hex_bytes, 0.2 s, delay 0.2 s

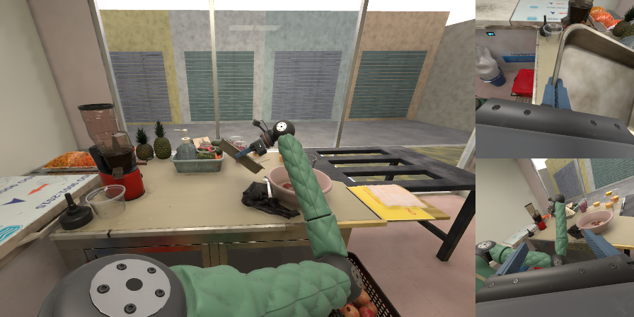R 550 176 237, -68 7 73, 73 21 65, 110. L 0 291 744, -86 51 6, 15 14 98, 3. Camera 1393, 0 38 92, 100 1 0

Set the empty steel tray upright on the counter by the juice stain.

8027FE8058008008000008167AAA457C0702753FFF
